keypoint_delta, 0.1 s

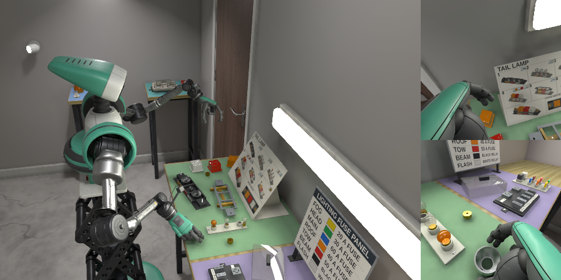R -46 1095 1219, 42 85 31, 60 -1 -80, 61, tips 15 9 124, 24 84 125, 7 85 125, -10 40 66, -21 40 59. L 26 807 1762, 15 89 -43, -94 0 -33, 69, tips 15 -5 124, 24 -89 126, 6 -89 126, -10 -40 66, -21 -39 60. Base. Camera 1124, 1 46 89, 100 -2 0

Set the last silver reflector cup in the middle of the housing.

R500500500502500497497500504t500503500i500497500m500497500r500500500l500500500 L500500500504500502496500499t500500500i500499500m500500500r500500499l500500500
